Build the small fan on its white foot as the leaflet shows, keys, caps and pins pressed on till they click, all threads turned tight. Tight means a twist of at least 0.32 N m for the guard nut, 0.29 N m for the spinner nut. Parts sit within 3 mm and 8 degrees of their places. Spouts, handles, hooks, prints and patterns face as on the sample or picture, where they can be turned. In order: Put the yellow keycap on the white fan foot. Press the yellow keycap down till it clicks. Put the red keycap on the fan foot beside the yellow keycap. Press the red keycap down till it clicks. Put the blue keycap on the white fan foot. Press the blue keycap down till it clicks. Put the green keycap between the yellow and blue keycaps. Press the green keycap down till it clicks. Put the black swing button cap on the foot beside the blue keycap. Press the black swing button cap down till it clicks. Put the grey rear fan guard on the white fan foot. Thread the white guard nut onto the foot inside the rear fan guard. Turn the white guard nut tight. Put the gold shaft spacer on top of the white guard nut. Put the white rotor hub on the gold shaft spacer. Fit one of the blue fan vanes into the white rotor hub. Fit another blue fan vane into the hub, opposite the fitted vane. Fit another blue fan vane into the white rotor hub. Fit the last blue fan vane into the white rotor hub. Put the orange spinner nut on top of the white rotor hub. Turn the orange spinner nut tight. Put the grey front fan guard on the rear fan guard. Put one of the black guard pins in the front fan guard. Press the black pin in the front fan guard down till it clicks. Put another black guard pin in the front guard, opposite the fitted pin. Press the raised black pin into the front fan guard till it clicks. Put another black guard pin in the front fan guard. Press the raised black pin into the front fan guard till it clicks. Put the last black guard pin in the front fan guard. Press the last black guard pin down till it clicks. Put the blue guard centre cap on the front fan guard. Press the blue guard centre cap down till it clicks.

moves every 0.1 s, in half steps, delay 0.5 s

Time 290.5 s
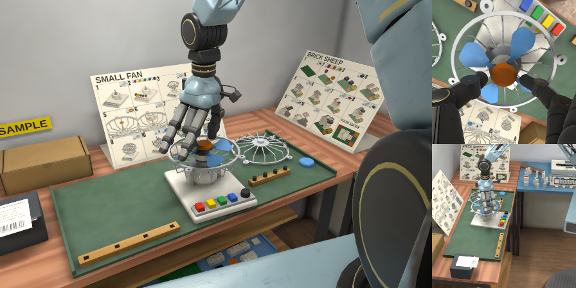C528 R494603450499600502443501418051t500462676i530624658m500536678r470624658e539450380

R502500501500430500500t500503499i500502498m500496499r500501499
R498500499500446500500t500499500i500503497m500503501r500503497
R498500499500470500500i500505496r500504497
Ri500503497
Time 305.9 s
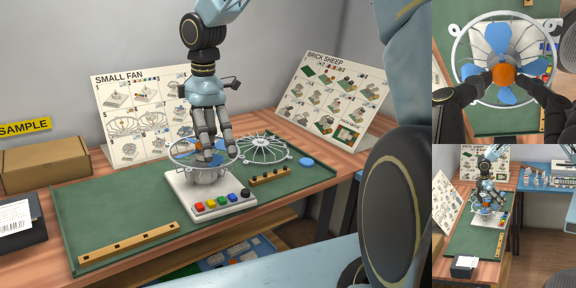C528 R494603450500600500535500406036t500469676i530625657m500528678r470625656e550455385

R500508500499596502500i500492506r500492506
R501508498499606502500i500492506m500494499r500492506
R501508498499610502500i500492506r500492506
R501508498498610499500i500492505r500492505
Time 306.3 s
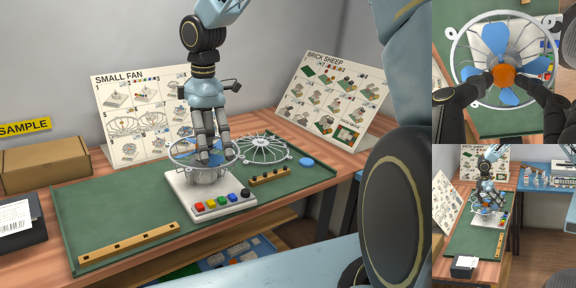C528 R494604450500600501524501403033t500471675i530624657m500527678r470624657e549455385

R499508498498608499500i500492505r500492505
R499508498498608501500
R499508498499608502500i500496503r500495503
R499508498499608502500e442498484
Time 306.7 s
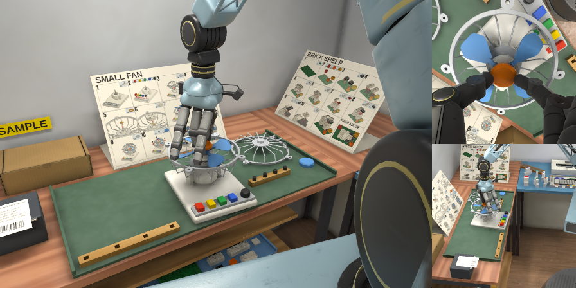C528 R494604450499600501458500409032t500471675i530614665m500526677r470615665e541452382

R499508496498608501500
R499510496498608501500
R499510498498610501500
R497508497499610502500
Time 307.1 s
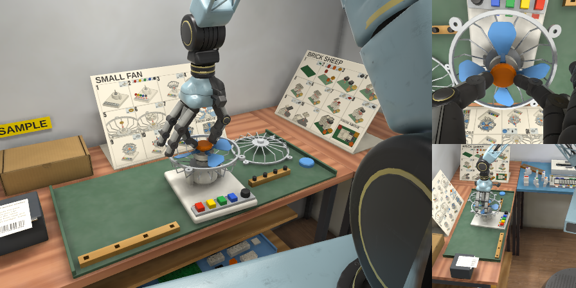C528 R494604450500600500407500464032t500471675i530606670m500526677r470606670e531450379

R495510496500608500500
R497510497500608500500
R495508496499608502500
R495508496499608502500
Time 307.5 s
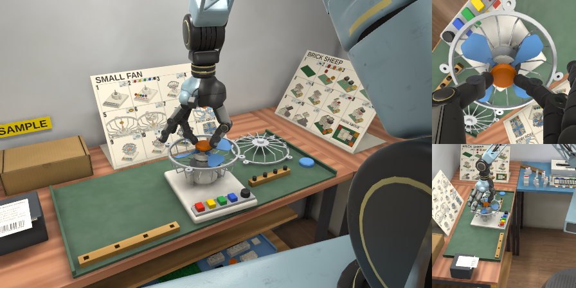C528 R495604450500600500408500539032t500471675i530604672m500526677r470604672e520449375

R495510496499608502500
R494510498499608502500
R494510498499608502500e442518484
R496510499499608502500
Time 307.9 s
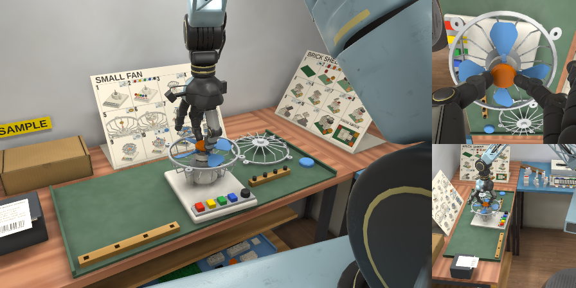C528 R495604450501600500462500592032t500471675i530604672m500526677r470604672e510450372

R494510498500608500500
R496510499500606500500
R496510499500604500500
R496510501499604502500
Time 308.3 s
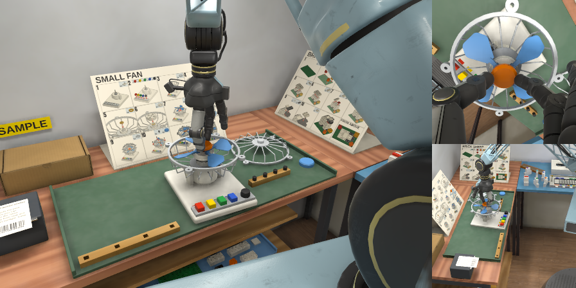C528 R495604450500600500537500593032t500472675i530604672m500527677r470604672e500452369

R496510499498604501500
R498510499498602501500
R498510499500600500500e448534486
R498510499500598500500e448536486
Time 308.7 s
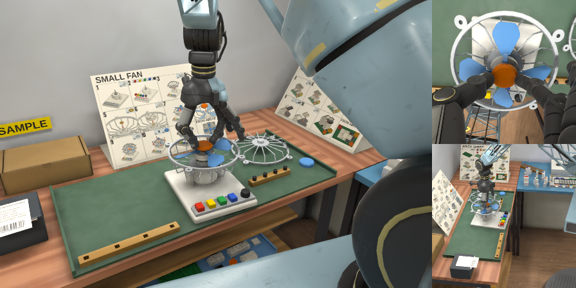C528 R495604450500600500591500542032t500472675i530604672m500528677r470604672e489455365

R498510499499598502500e452536487
R498510499499592502500
R499510498498578499500
R499510498498554499500
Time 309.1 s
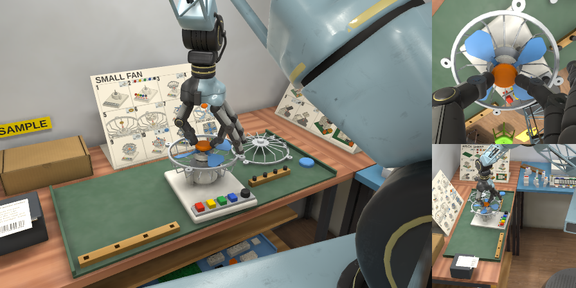C528 R495604450500600500596500470032t500472675i530604672m500528677r470604672e480460362

R499510498500526500500
hold
hold
hold
